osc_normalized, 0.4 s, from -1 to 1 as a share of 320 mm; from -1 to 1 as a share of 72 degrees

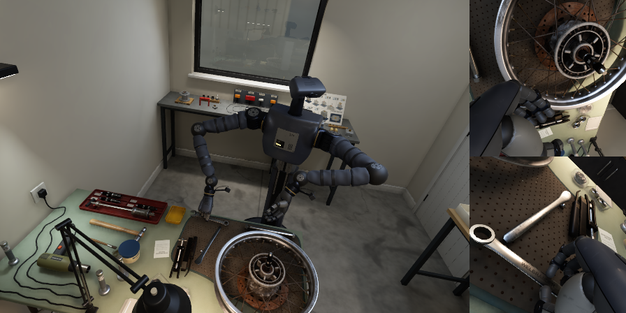R 470 -266 23, 0 0 -100, 95 30 0, 6, tips 18 32 106, 18 61 109, 6 45 63, -10 43 55, -22 42 51. L 552 88 320, 83 -52 -20, 15 -14 98, 32, tips 15 -23 124, 21 -71 126, 4 -70 125, -13 -70 122, -27 -72 109. Base. Camera 1413 246 1157, -78 -32 -54, -45 89 11

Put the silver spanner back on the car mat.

[0.001, 0.000, -0.023, 0.000, 0.000, 0.000, 1.00, 0.000, 0.000, 0.000, 0.000, 0.000, 0.000, 0.000, 0.000, 0.000, 0.000, 0.000, 0.000, 0.000, 0.000, 0.000, 0.000, 0.000, 0.000, 0.000, 0.000, 0.000, 0.33, 0.000, 0.000, 0.000, 0.000, 0.000, 0.000, 0.000, 0.000, 0.000, 0.000, 0.000, 0.000, 0.000, 0.000, 0.000, 0.000, 0.000, 0.000]
